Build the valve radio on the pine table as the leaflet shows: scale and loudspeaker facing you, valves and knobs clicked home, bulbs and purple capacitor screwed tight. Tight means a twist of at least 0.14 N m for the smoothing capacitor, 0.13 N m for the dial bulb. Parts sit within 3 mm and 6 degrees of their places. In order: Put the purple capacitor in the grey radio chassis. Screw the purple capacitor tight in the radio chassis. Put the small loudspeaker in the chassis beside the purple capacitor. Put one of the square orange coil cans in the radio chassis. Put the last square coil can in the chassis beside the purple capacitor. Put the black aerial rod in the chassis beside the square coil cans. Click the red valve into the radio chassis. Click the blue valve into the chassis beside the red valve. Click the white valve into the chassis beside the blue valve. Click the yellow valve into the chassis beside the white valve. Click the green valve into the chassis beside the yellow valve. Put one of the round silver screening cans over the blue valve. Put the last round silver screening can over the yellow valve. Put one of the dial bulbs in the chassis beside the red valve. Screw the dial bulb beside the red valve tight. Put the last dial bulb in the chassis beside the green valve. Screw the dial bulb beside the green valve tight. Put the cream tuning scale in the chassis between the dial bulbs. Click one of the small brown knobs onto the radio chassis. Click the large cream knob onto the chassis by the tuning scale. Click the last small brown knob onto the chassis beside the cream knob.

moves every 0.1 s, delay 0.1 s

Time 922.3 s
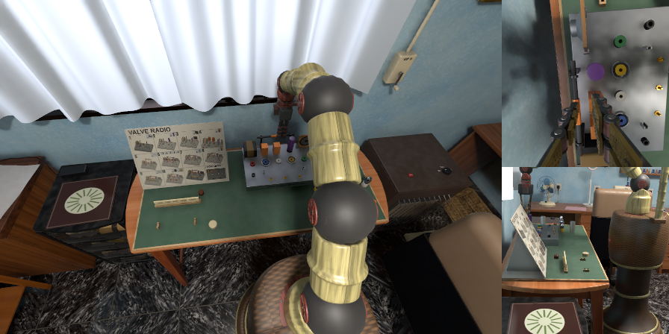C555 R536692435501600502508501400022e539573340

R534497456499509500500
R537501458499510500500
R539503460499510500500
R542504463499510500500
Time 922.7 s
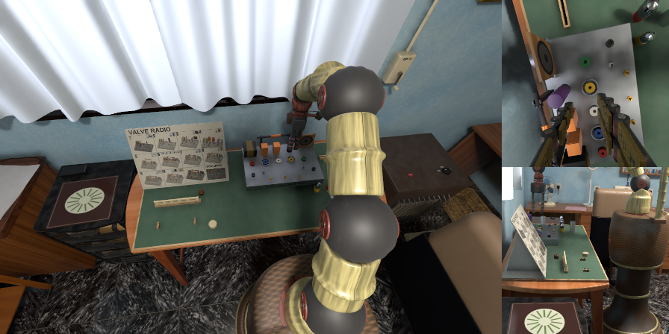C555 R549691418501600501495501400045e545562330

R543504464500510500500
R544504465500510500500
R544504466499509500500
R543505466499509499500
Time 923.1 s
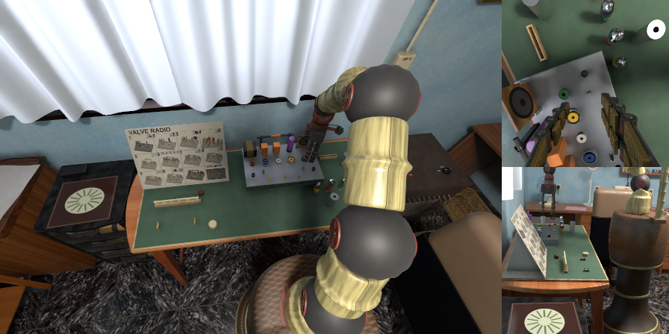C555 R567693404500600502481502402053e554557322

R542506466499510499500
R538508466500509499500
R533510468500508499500
R525513474499506499500
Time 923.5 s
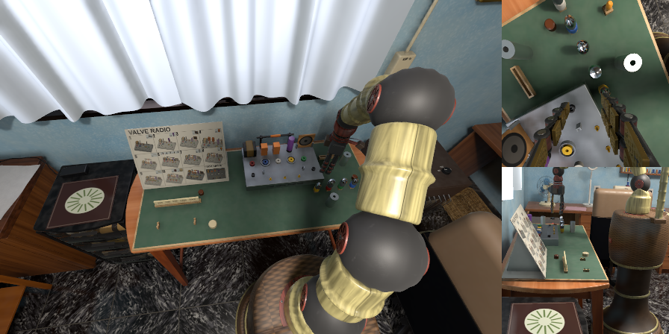C555 R584697391500600501468501405053e561555317

R518516481499505499500
R510516489
R504513495
R501506498
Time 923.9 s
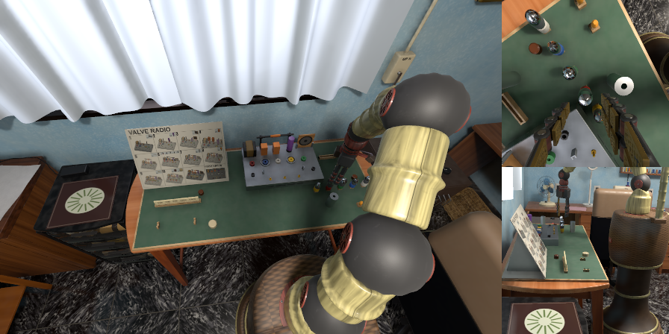C555 R592704383500600501461501408053e566557316

R499501498500500500500
hold
hold
R500505500
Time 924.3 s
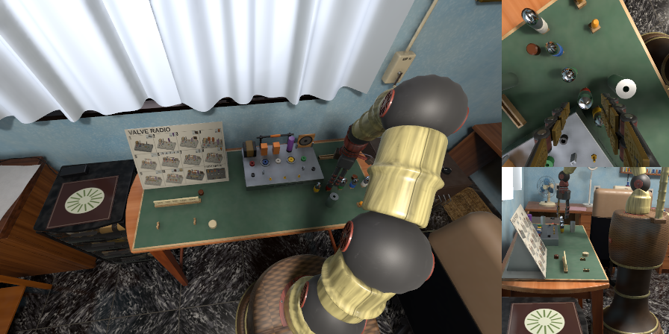C555 R593705382501600501462501408053e567558317

R500513500
R499520499
R499521499
R499517499
